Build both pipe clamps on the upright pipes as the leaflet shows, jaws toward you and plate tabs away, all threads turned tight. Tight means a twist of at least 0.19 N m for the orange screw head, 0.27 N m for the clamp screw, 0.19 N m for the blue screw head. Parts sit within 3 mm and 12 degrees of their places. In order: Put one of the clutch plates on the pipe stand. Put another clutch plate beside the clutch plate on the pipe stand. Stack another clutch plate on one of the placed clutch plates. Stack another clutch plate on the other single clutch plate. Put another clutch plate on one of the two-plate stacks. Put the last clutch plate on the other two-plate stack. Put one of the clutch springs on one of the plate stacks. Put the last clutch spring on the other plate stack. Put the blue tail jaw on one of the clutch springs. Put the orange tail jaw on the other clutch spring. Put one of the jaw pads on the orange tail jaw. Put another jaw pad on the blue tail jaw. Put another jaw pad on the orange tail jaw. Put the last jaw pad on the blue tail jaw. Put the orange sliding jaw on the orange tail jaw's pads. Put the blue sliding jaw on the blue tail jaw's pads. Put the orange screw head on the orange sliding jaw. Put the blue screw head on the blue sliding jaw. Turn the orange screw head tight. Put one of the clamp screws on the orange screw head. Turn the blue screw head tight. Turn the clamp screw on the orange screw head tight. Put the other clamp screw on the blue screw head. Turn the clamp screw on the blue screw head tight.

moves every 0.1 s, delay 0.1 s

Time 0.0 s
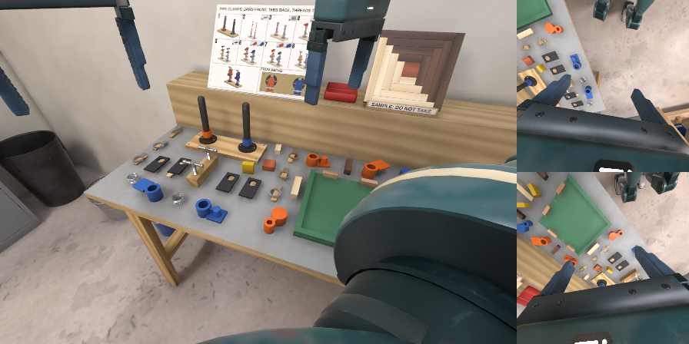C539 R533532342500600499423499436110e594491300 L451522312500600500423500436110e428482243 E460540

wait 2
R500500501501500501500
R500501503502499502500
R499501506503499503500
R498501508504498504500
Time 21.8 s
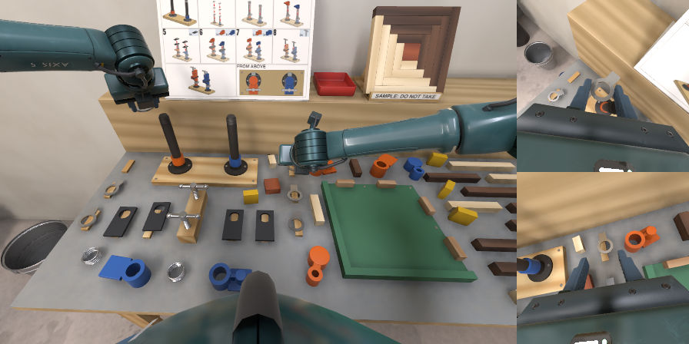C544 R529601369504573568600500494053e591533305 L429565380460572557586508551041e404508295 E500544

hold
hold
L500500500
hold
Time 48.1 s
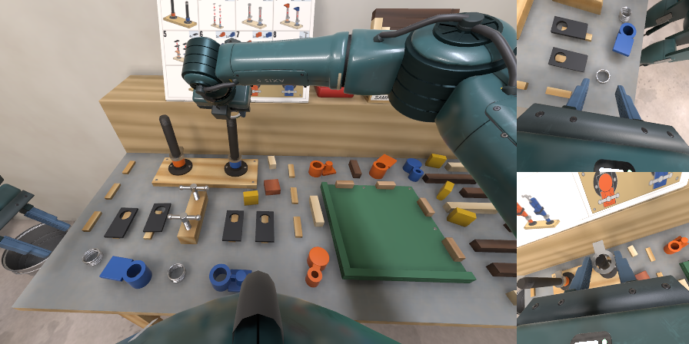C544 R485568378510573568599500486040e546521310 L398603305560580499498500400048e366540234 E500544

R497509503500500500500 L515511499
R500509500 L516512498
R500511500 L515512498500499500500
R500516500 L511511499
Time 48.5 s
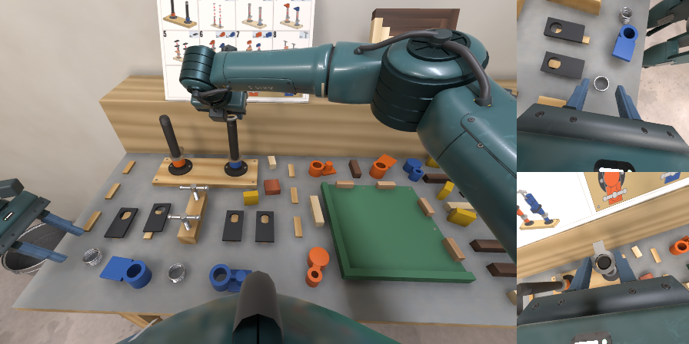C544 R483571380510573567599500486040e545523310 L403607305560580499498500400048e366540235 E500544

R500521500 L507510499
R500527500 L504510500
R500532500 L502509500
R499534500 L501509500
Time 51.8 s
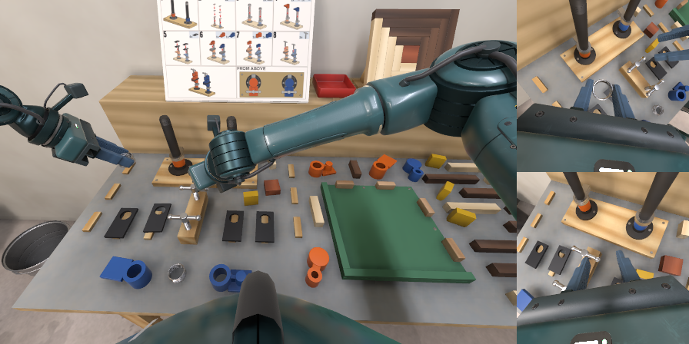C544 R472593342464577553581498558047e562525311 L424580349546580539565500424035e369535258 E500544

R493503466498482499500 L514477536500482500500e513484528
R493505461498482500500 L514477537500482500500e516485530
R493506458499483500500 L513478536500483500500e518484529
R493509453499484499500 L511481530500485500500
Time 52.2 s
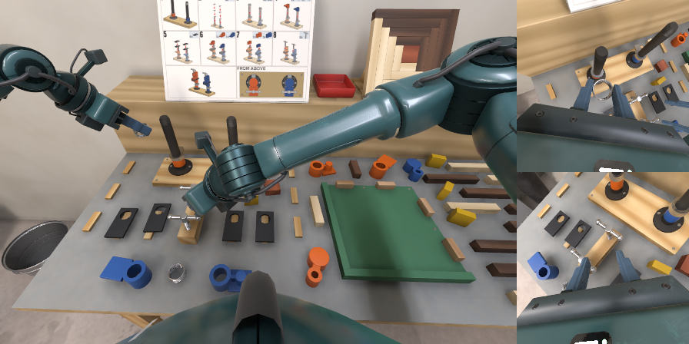C544 R469595326452578539563500578047e564524311 L431570365534580549583500444035e375528271 E500544

R493511449499485499500e492504501 L509485523501488500500
R494512448499486499500 L505491513501493500500
R495513451499487499500 L501497504
R496511459499490500500e490510502
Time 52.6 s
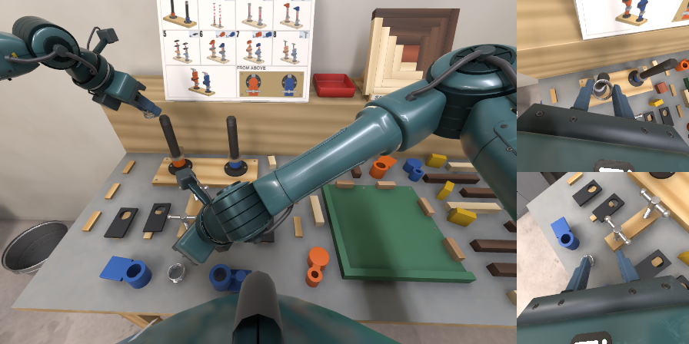C544 R466599304446580527544500590047e562526311 L434565374526580554590500457035e382523280 E500544

R497508469500493500500
R499504483500496500500
hold
hold
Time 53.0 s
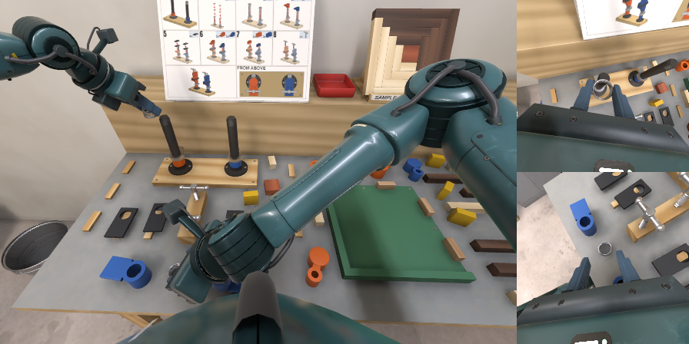C544 R465602293444580522536500593047e558530312 L434565374526580554590500456035e382523279 E500544

hold
R496503502 L504502507
R493506503 L508504513
R491508504 L509504515
R489509506 L508503513500501499500
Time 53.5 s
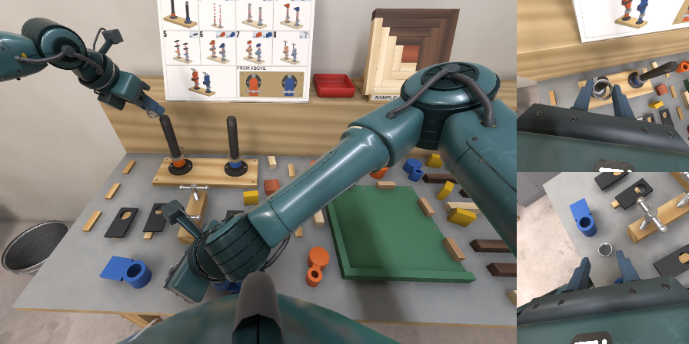C544 R463604294444580522536500593047e556532312 L436566377526580554590500456035e385523284 E500544

R487511506 L505506507
R488511505500500499500 L501509503500500500500
R491510504 L499510500
R493510503e493503500 L500511499
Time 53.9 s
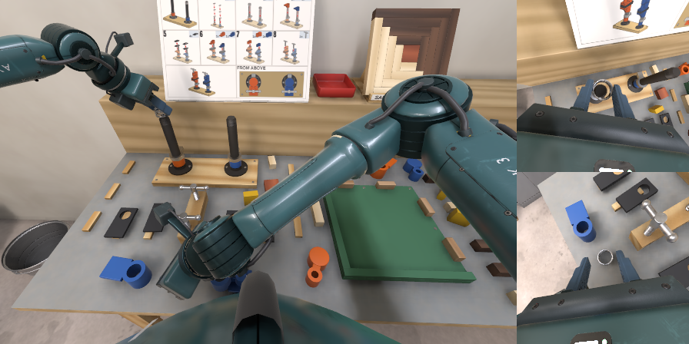C544 R458608296444580522536500593047e552535312 L437568380527580554590500456035e386524285 E500544

R495509502 L500515500
R497508502 L500520500
R498508501 L500527500
R499508501 L500532500e500509502
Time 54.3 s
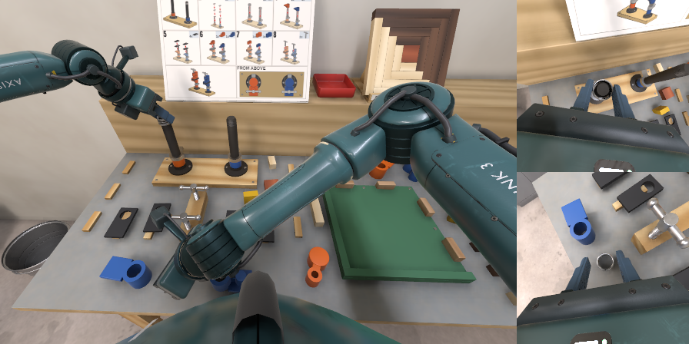C544 R456613298444580522536499593047e549538312 L437577380527580554590500456035e386528286 E500544

R500508501 L500534500e501510503
R500508500 L500534500e502511504
R500508499 L500533500e501511502
R500508500 L500530500e502510503
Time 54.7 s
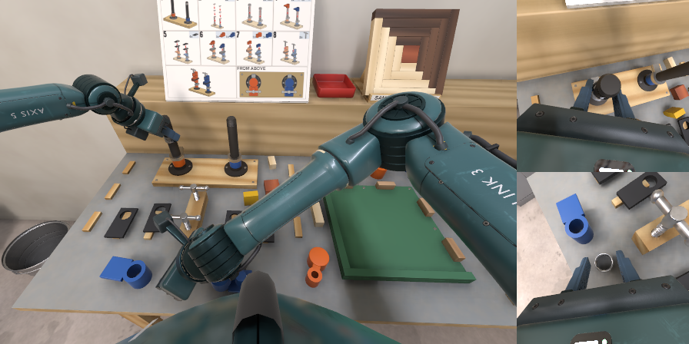C544 R456617298444580522536499593047e549541312 L437592380527580554590500456035e386533287 E500544

R500508500 L500524500
R500507500 L500516500
R500504500 L500507499
hold
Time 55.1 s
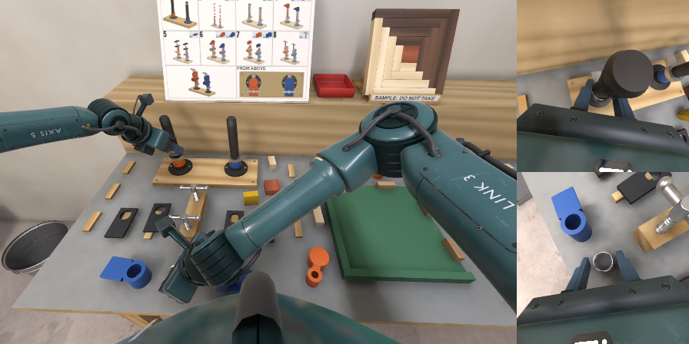C544 R456620298444580522536499593047e549543312 L437601380527580554590500456035e387535288 E500544

hold
R500500500499500500479 L500500500500500500518
hold
hold
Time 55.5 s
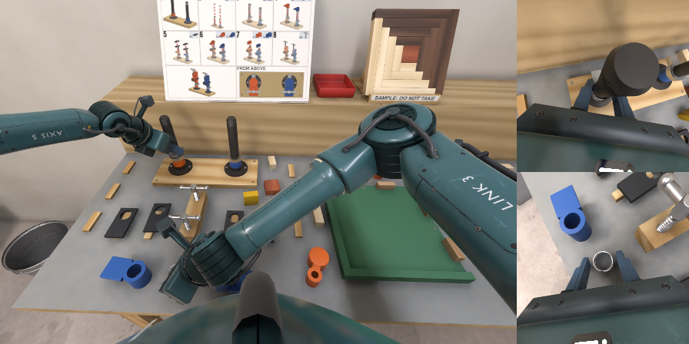C544 R456620298444580521536500593041e549543312 L437601380527580554590500456041e387535288 E500544

hold
hold
hold
R500487500 L496488491500501500500
R501472501 L492478481500502500503
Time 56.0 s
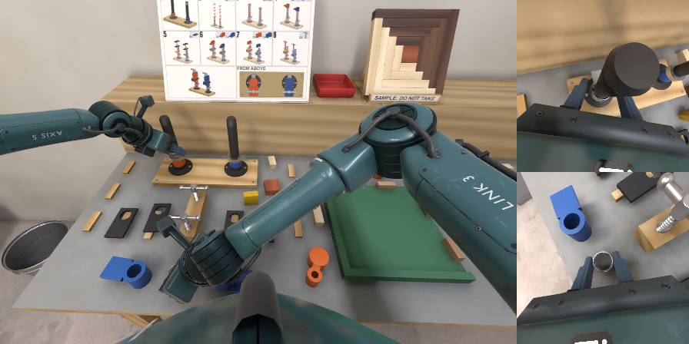C544 R456620298444580521536500593035e549543312 L437601380527580554590500456053e387535288 E500544

R503462508501502500500e507468501 L490478469500508500500e488495487
R506459517500505500500e510464499 L492488460500514500500
R510460526500508500500e516466498 L494496458500518499500
R513464533500510500500e520471497 L495501459500519499500
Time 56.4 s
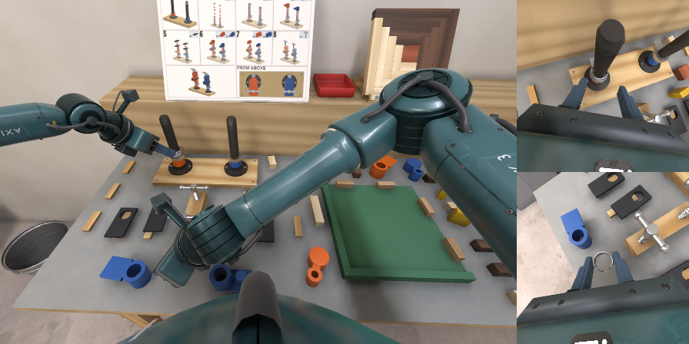C544 R457605302445580523539500592035e552531312 L434593367533580550584500446056e378533277 E500544

R515469538500511500500e520476496 L496504460500519500500
R515472541500512500500e519481496 L496505460500519500500
R515474542500513500500e517485496 L496504461500519500500
R517476544500513499500e514485495 L496504460499519500500
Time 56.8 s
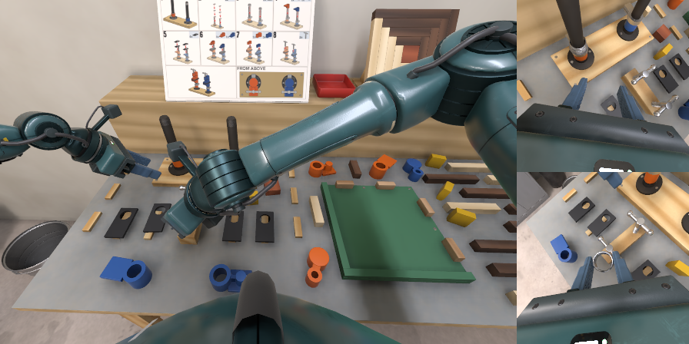C544 R463590317449580532554500584035e561520310 L432594349546580539565500424056e371536264 E500544

R517479544500513499500e512489496 L496505460499519500500
R517480544501514500500e510493497 L495504460500519500500
R518480545501514500500e507493497 L495504460500519500500
R518481545500514500500e505493497 L495504460500519500500
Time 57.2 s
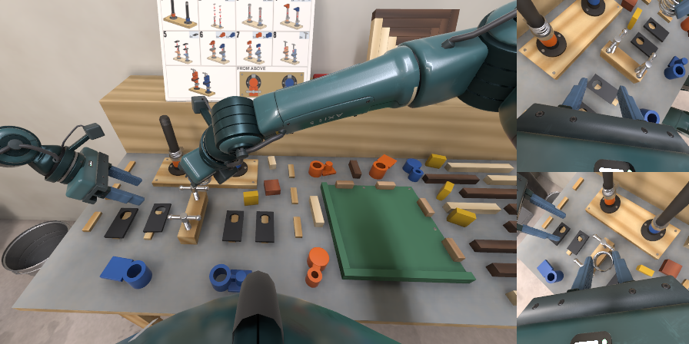C544 R471580337457580542570500572035e566515309 L430596332555580525541500409056e368538252 E500544

R518482545500514500500e502495498 L494504460500519500500
R518482546500514500500e500497499 L494504459499520500500
R518482545500514500500e497498500 L495504460499519500500
R518483543501513500500e494498500 L494504461500519500500
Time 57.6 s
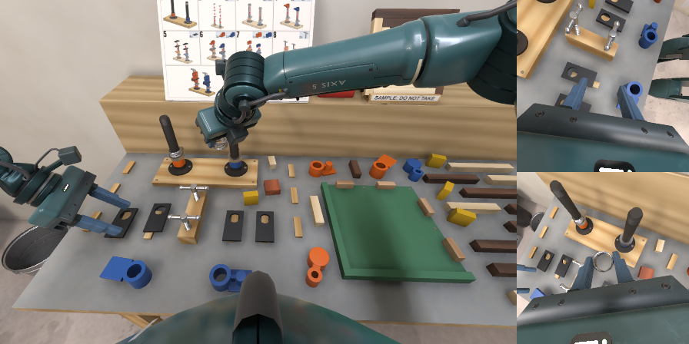C544 R479572357467580549583500555035e567513308 L428597314560580507513500401056e366539242 E500544

R515486535501511499500 L494504464500517500500
R511489525500508500500 L495503470500514500500
R505494513500504500500 L498501483499508500500
hold
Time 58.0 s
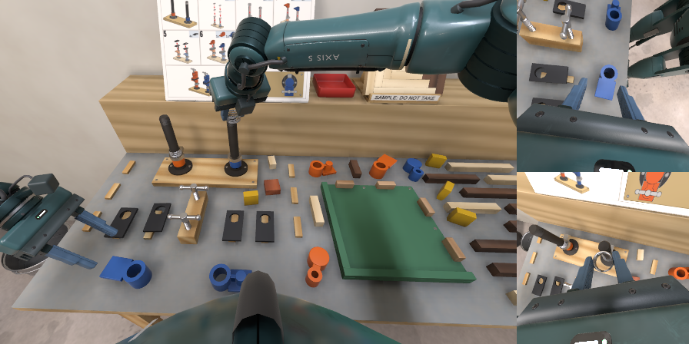C544 R486565372476580554591500541035e565512308 L425599298560580493487500401056e366540234 E500544

L500500500
R500500500 L500500500500500500500
R500500502 L500501500
R497501507 L503503500
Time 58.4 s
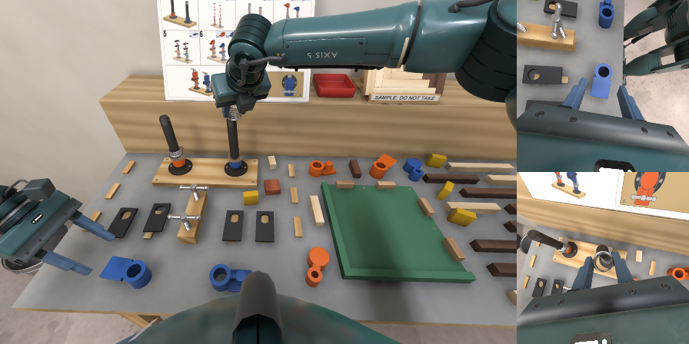C544 R486565373476580555592500540035e564513308 L425599296560580490485499401056e366540234 E500544

R493503512501501500500 L507505499
R492503514 L511507498
R494503512 L513509497500499500500
R497505507 L513510497
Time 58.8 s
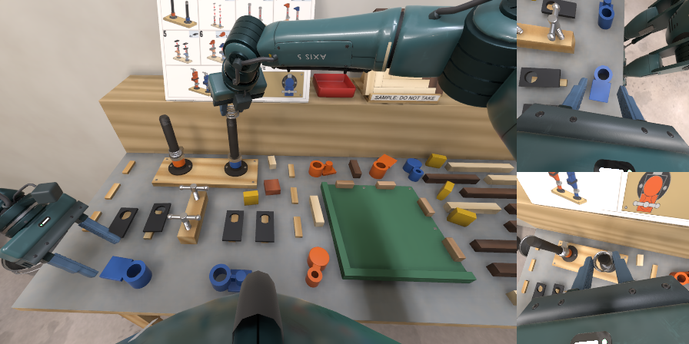C544 R483566379477580556592499539035e559515309 L429601296560580491485499401056e366540236 E500544

R499509502 L513510497501499500500
R500510500 L511510498
R500511500 L508510498
R500515500 L505509499
